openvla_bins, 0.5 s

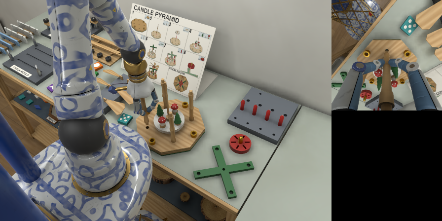R -76 -3 1059, 8 69 72, 36 -69 63, 11, tips 0 -13 145, 11 7 145, -12 7 145. Base. Camera 879, -8 -69 -72

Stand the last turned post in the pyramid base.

127 137 137 128 128 128 0 128 128 128 128 128 128 128 128 128 128 128 128
